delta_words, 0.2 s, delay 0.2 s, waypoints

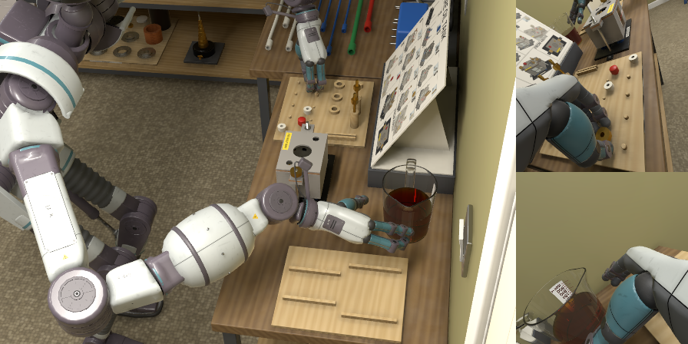R 180 1296 1170, 70 49 52, 60 0 -80, 116, tips 22 -11 153, 30 126 155, 6 126 154. L 47 1358 1750, -1 100 0, -32 -1 95, 21, tips 22 -35 153, 33 -77 155, 9 -76 155. Base. Camera 2238, -5 70 72, 100 7 0

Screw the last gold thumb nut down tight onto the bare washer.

R right 1 ccw 1 open 1t500500500i500501500m500500500 L right 0 close 17t501489498i500505499m500502498 B500500500
